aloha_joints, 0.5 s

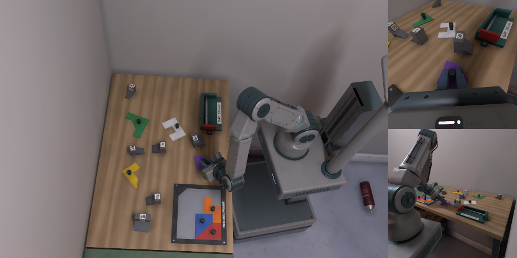R joints 0 41 31 130 95 -72 166, 465 11 28, 32 -72 -62, -91 -41 1, 16. Torso joints 525. Base. Camera 767 687 1581, -16 -47 -87, -98 19 8
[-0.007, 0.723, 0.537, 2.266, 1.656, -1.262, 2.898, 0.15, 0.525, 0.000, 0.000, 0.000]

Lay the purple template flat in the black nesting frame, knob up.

[0.018, 0.559, 0.591, 2.318, 1.575, -1.177, 2.708, 0.00, 0.525, 0.000, 0.000, 0.000]
